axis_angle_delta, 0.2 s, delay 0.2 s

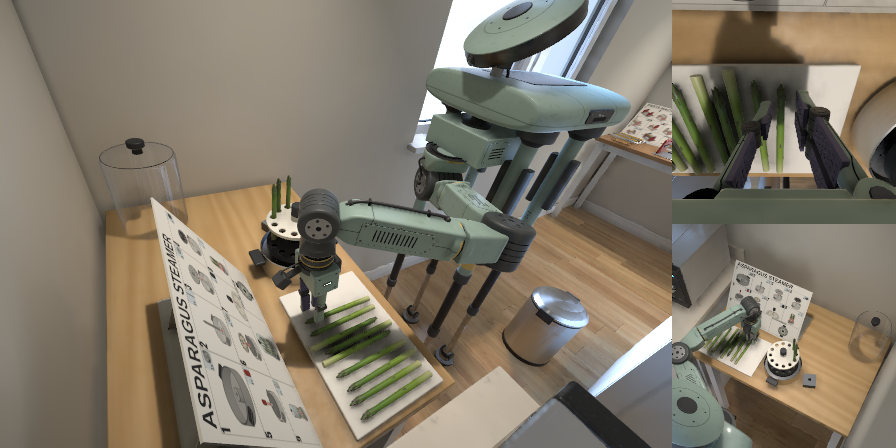R 710 187 894, -6 0 -100, 5 -100 0, 26. Base. Camera 925 543 1423, -45 -67 -59, -87 47 12

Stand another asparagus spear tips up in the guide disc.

position: 0.0 -0.1 -1.9; rotation: 0.00 0.00 -1.00 2.0
base: 0.0 0.0 0.0
